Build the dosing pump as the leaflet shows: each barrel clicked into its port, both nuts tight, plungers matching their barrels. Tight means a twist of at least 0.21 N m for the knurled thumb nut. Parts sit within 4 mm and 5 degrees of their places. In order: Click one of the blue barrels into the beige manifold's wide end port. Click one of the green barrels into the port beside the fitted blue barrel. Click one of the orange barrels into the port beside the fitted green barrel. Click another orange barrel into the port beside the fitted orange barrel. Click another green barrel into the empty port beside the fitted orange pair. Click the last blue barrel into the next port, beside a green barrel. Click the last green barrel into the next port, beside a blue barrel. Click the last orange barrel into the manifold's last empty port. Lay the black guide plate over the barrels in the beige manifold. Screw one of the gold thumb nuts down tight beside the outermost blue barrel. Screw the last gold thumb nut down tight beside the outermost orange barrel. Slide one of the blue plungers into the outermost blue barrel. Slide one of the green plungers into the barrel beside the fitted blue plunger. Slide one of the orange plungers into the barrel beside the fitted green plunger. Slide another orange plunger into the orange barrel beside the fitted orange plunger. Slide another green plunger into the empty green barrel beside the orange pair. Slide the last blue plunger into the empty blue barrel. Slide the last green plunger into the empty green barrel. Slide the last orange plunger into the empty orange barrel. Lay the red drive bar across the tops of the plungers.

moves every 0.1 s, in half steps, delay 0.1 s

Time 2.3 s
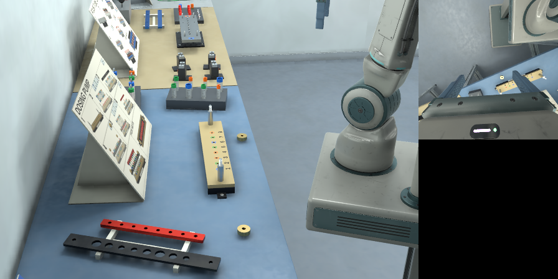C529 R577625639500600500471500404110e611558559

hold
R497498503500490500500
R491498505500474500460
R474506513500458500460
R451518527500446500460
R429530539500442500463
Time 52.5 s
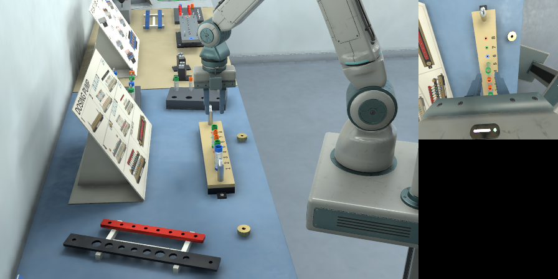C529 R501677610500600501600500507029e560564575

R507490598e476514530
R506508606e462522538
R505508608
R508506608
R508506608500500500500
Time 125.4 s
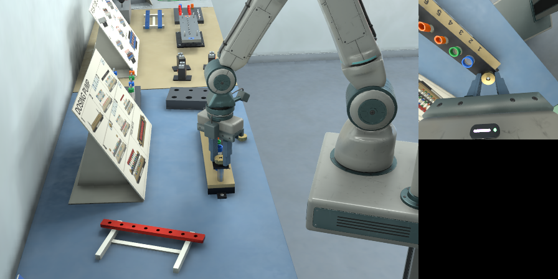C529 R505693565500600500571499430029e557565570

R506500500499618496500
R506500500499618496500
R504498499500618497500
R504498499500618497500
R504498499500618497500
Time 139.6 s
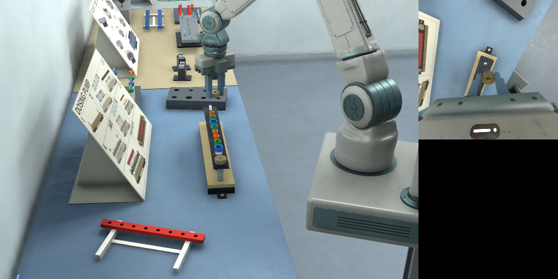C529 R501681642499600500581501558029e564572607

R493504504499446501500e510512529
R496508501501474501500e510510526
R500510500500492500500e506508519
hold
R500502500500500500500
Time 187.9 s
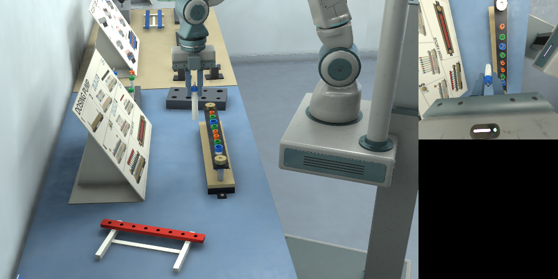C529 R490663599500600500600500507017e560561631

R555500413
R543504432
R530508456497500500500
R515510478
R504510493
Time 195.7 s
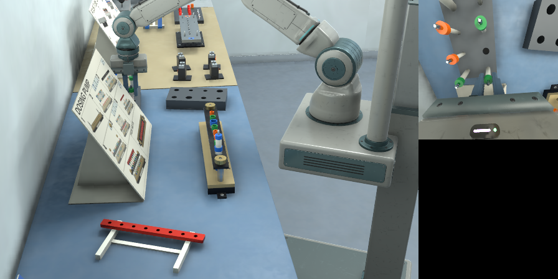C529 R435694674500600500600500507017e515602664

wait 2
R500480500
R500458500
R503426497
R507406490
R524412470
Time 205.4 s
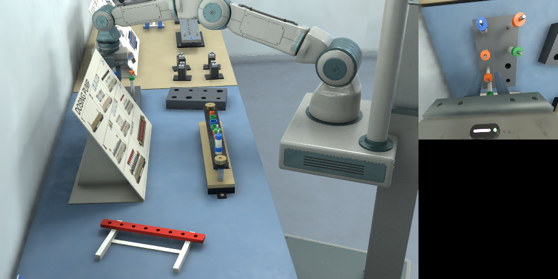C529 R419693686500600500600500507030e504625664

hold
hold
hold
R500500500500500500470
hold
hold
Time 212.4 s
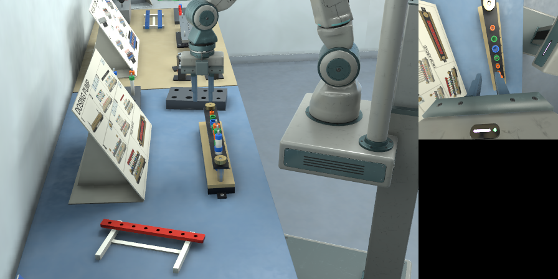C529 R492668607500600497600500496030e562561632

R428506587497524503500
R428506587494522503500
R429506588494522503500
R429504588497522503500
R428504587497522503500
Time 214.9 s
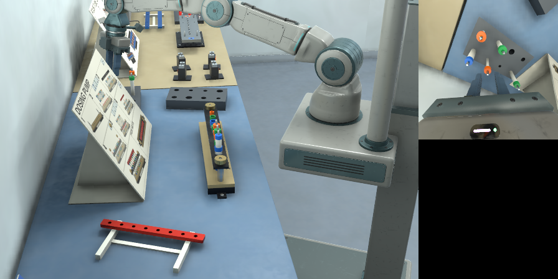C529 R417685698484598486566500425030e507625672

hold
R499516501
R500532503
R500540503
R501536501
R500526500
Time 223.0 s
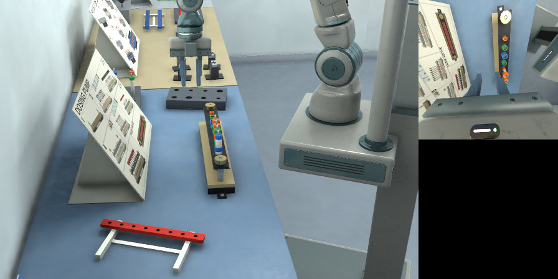C529 R484661617500599484600501507030e561561640

R415494576507500502500
R414494575507500502500
R416492574508500500500
R414492575
R414494575506500500500
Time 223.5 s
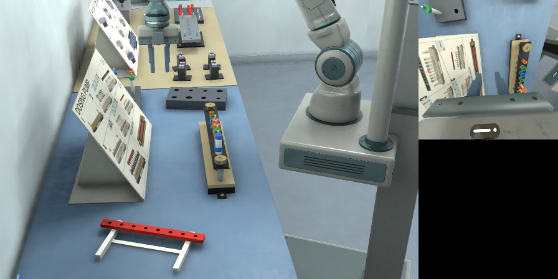C529 R461658637500599490600500507030e544570649

R415498576507500502500
R416502574507500502500
R416510571507500502500
R416520571508500500500
R420532570508498500500
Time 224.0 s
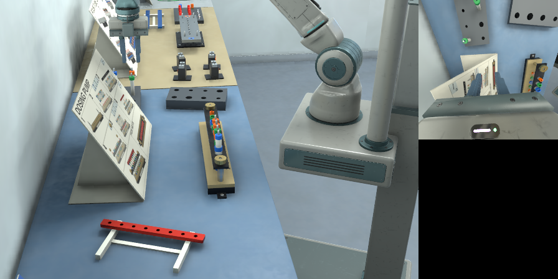C529 R438659658500600495600500507030e526585656

R423546564508498500500
R434566556507500502500
R451586541
R471586525
R487570509
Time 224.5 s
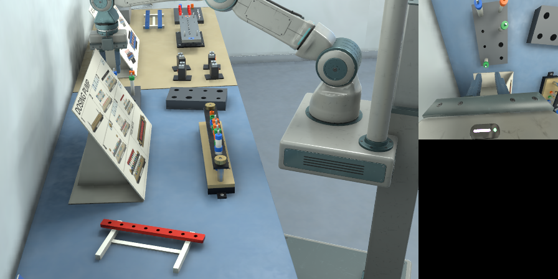C529 R421676673501600500600499507030e508610659

R496544501
R500524500
R501512501
hold
hold
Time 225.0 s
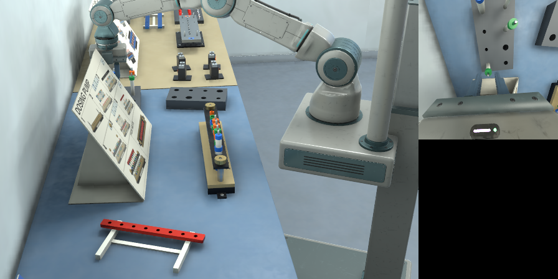C529 R420685673500600500600500507030e506615660

hold
hold
R500516500
R500532500
R500540500
R500536500
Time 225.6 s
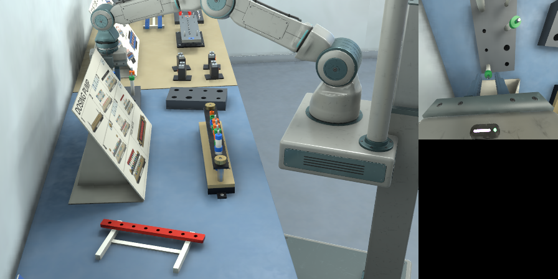C529 R420689673500600500600500507030e506616660

R500526500
R500514500
hold
hold
R500500500500500500470
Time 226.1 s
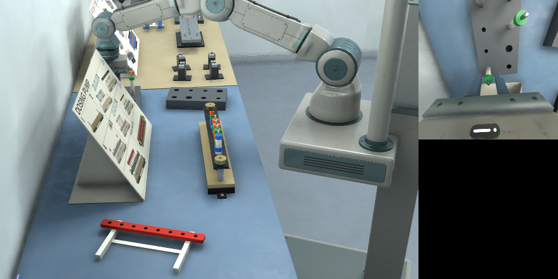C529 R420694673500600500600500507030e505618661

hold
hold
hold
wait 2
R500482500
R500458500
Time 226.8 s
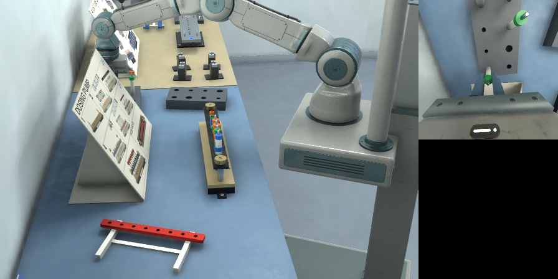C529 R420694673500600500600500507017e505618661

R501424499
R506402497
R520394492
R537400487
R563426479
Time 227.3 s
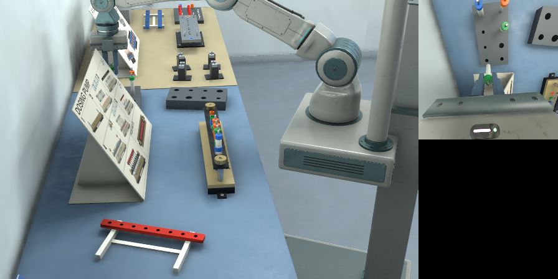C529 R423671672500600500600500507017e509610659

R587456470
R599480459
R601490452
R598496444
R595498438
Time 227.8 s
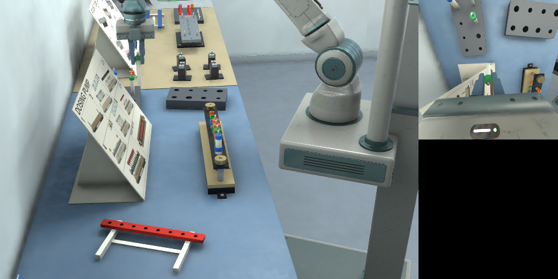C529 R447663662499600501600500507017e529583657

R590498432499502499500
R584496426
R580496422499500499500
R579496421
R578498419
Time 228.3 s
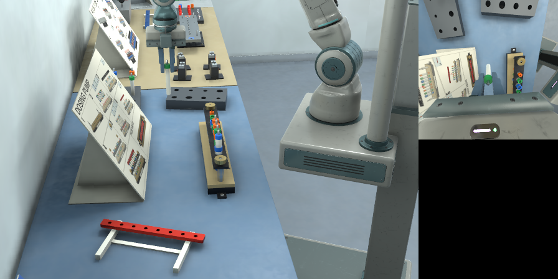C529 R470662642500600500600500507017e548568648

R578498419
R578496419
R578496419
R575500419
R572504425499500499500
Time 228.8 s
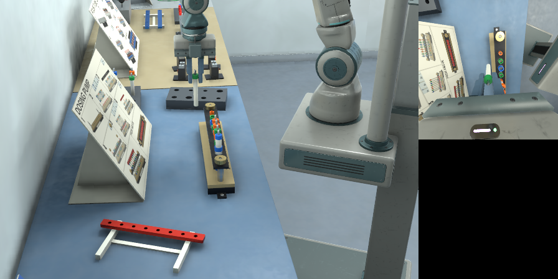C529 R491662620500600501600500507017e564560637

R557510441
R538514462
R518516481
R504512493
R500506500
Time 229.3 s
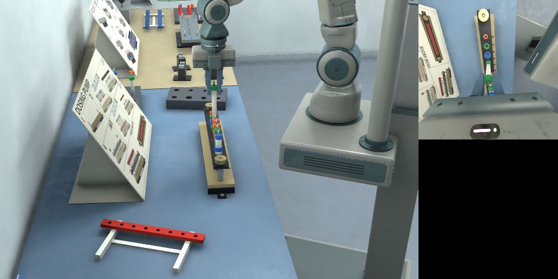C529 R502665609500600501600500507017e571558632

hold
hold
hold
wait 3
R500512500
R501526499
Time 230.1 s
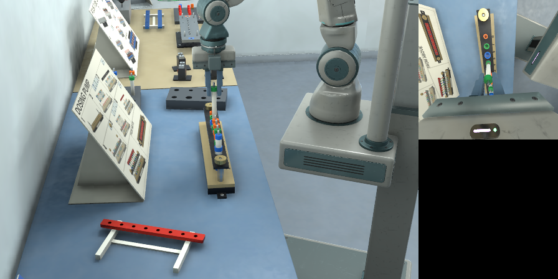C529 R502666609500600500600500507017e570559632

R501530499500500503500
R501528499
R501540499500500500500
R500552500
R500558500
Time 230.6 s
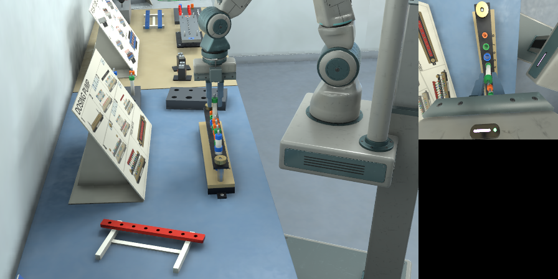C529 R502675608500600500600500507017e565560633

R503556500
R501542501
R500526500
R500510500
R500502500
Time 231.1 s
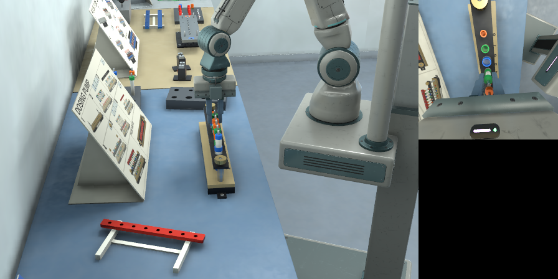C529 R502686608500600500600500507017e555563634

hold
hold
R500502500500500500513
hold
R500502500
hold
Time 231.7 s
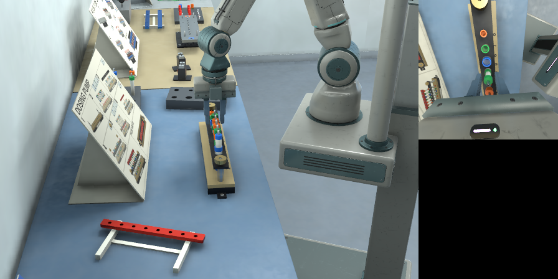C529 R502687608500600500600500507030e555563634

R500490500
R500470500
R496442504
R493414510
R476416528499506501500
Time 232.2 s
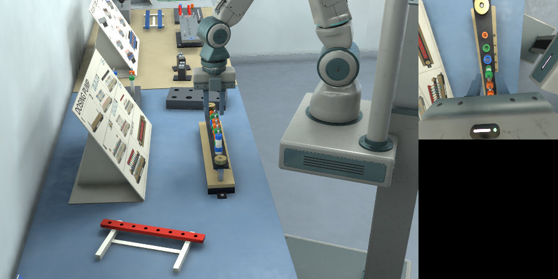C529 R501678609500600500600500507030e560561634

R454444554494518503500
R435476577491528503500
R428496587491530505500
R428504587491530505500
R428506587491528505500
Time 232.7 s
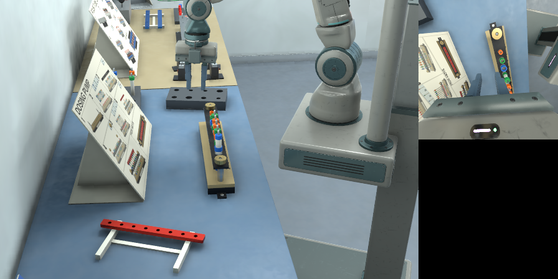C529 R487668626496600495599503487030e563561638

R426506588491528505500
R425504587493528507500
R426504585493528507500
R428506587493528504500
R428506587493528504500
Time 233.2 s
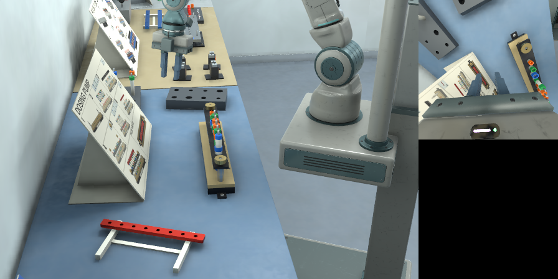C529 R467669649489599488592506461030e551567649

R426504585491530505500
R426504585493530507500
R428504587493528507500
R425504587493528507500
R425504587491528505500
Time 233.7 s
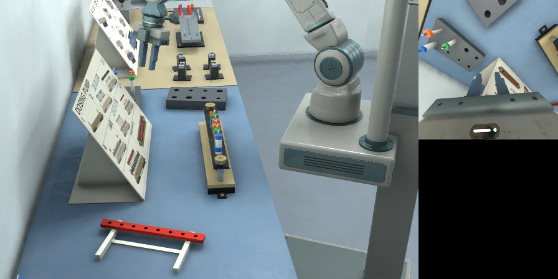C529 R447670672481597484578505438030e538578662

R426506585491528505500
R426506585493528507500
R425506584493528507500
R425506584493528507500
R428520581494526505500
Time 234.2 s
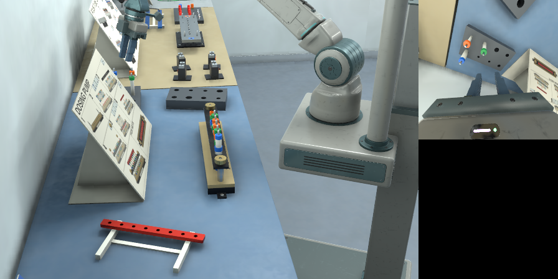C529 R428671696472594483559502419030e525596673

R432540574494524505500
R450554552494520505500
R475554526
R493538507
R499524501
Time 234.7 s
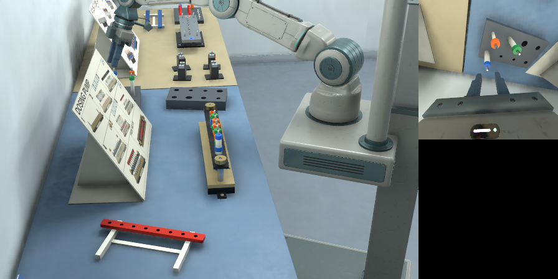C529 R416682710467593483545500410030e513622679

R499512501
hold
hold
hold
R500516500
R500532500
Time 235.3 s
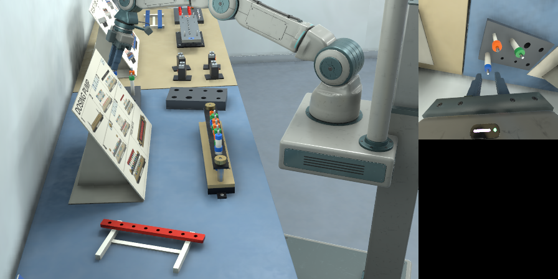C529 R415684711466593483545500410030e513623680

R500540500
R500536500
R500526500
R500514500
R501506501
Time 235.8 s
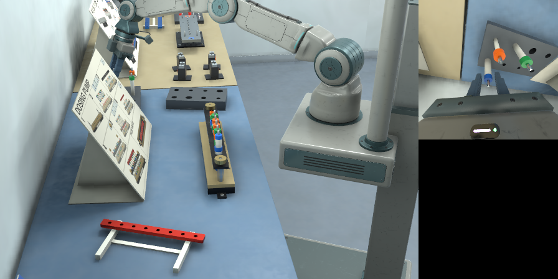C529 R415693710466593483545500411030e512626681

hold
R500500500
R500498500500500500470
hold
hold
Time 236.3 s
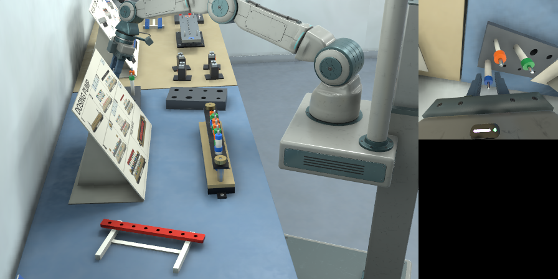C529 R415693711466593483545500410022e512626681

hold
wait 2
R500482500
R500460500
R500430497
R503408494
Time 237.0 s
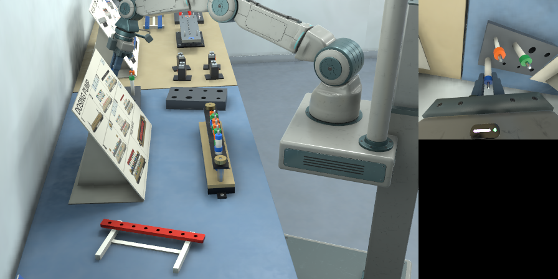C529 R415689711466593483545500410017e512624680

R515400484499496499500
R529410470499490499500
R550442448500482500500
R567474429500474500500
R576490418499470499500
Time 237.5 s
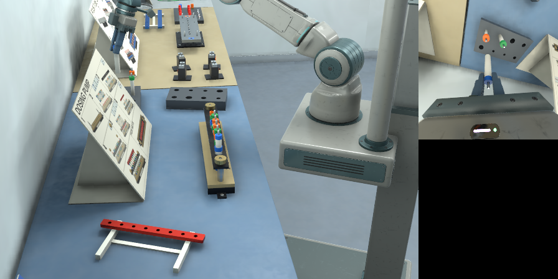C529 R421668704467593481551500414017e519607677

R576494418499470499500
R573494418499470499500
R575492419499470499500
R573494418499470499500
R575494419499470499500
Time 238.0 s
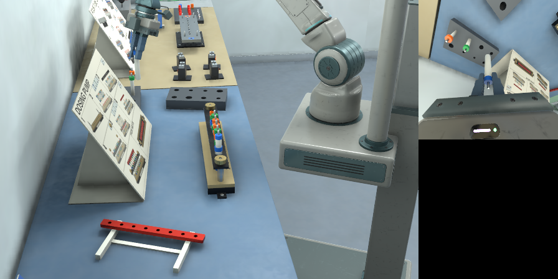C529 R441666681474593473573501431017e536585672

R573494418499470499500
R575492419500470500500
R573492418500472500500
R573492418499472499500
R573494418499476499500
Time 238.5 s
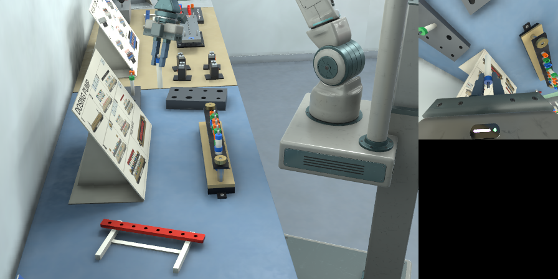C529 R461664659482593467588501453017e549572664

R572494419499480499500
R575492419499482499500
R572492419497480500500
R572494419499478501500
R573496420500476500500
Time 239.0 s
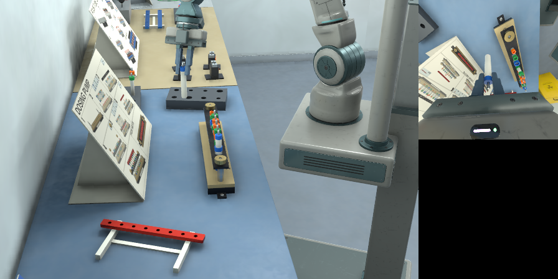C529 R481663637489593464596500472017e562563652

R573498420500472500500
R569502424499468499500
R553506442499466499500
R535508462499470499500
R516510482500482500500
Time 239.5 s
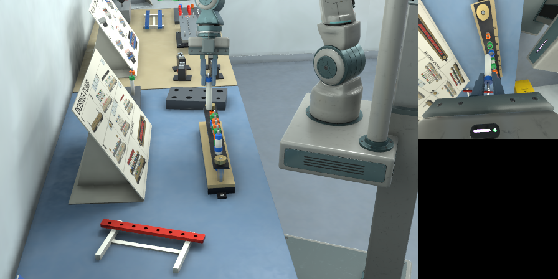C529 R499663617499593463600501499017e571559641

R506510495
hold
hold
hold
hold
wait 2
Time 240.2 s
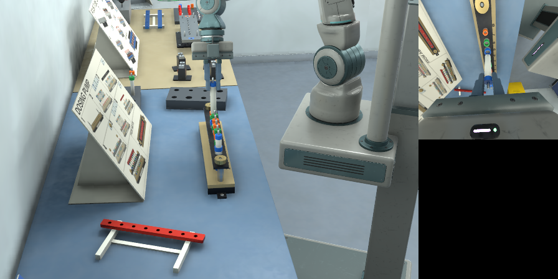C529 R501665615502593463600501506017e570559641

hold
R501514499
R501526499
R501530499
R503530500
R503540500
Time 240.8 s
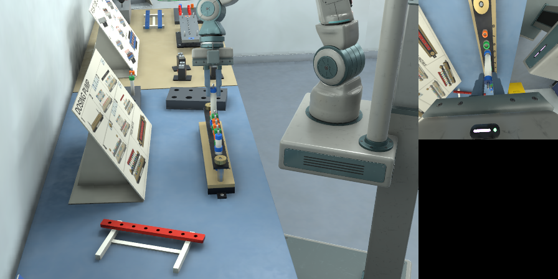C529 R501670614502593462600501506017e568560643

R500552500
R500560500
R500558500
R501542501
R501526501
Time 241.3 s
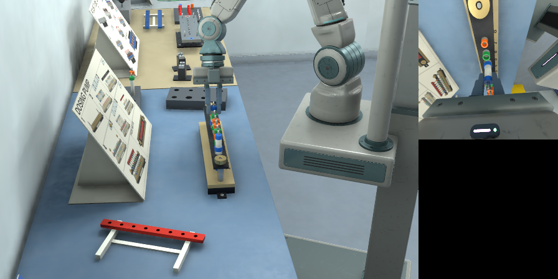C529 R501684614501593462600501506017e558564651

R503512500
hold
hold
hold
R501504499501500499513
hold
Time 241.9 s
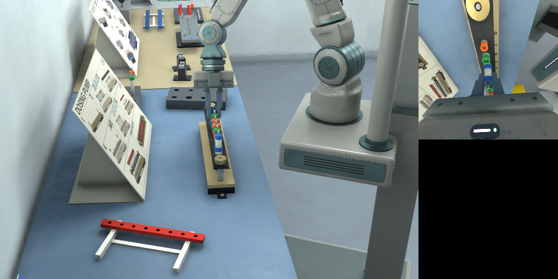C529 R501686614501593462600501506017e555565652

R500504500
R500500500500500500500
R500488500
R500470500
R496442504
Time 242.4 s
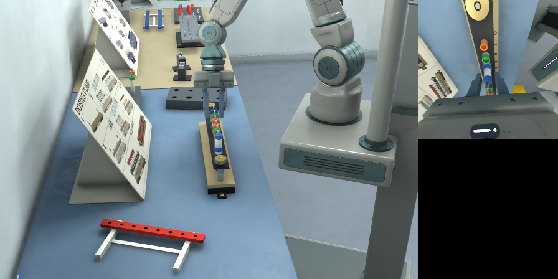C529 R501685614501593463600501506030e556565652

R493414510
R478416529503500500500
R454446557506500500500
R434478578510500499500
R428498590511500500500
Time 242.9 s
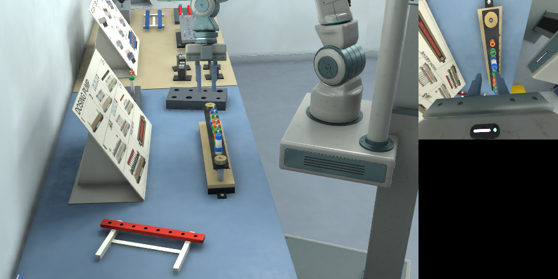C529 R494668623501594466600501506030e565561646

R428506590511500500500
R428508590513500499500
R426508591514500500500
R428506590513500502500
R428506590513500502500
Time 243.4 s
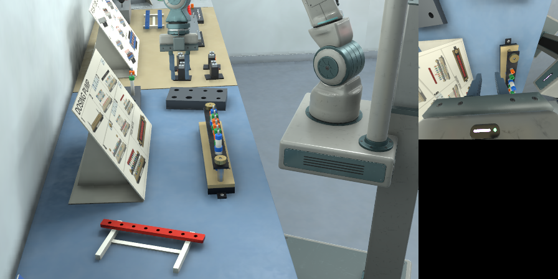C529 R475669647501597477600500506030e552568658

R426508591513500502500
R428508590513498502500
R429506588513498502500
R426506588514500500500
R426506588514500500500
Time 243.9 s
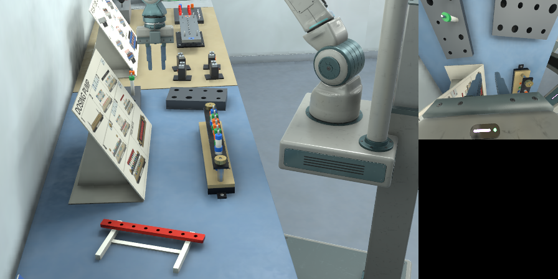C529 R456670672501599487600500507030e538580667

R426506588513500502500
R426506588513500502500
R431518581511498500500
R440542570510498502500
R457556551507500502500
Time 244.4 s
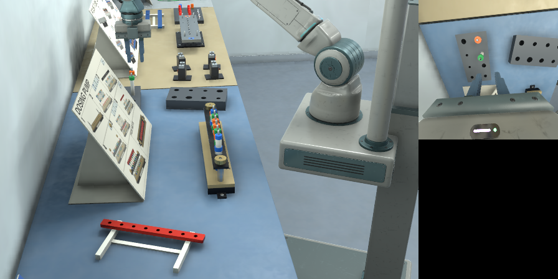C529 R437673695501600497600499507030e521599672

R478556523504500502500
R493542504
R500524500
R500512500
R500504500
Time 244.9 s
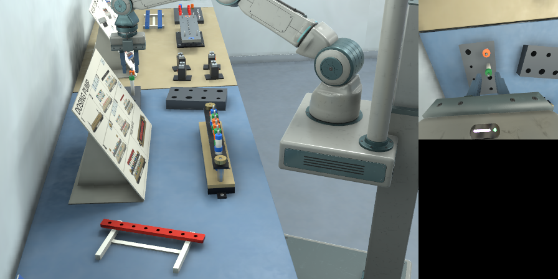C529 R433684700500600500600500507030e515611674

hold
hold
hold
R501516499
R501532499
R503540500
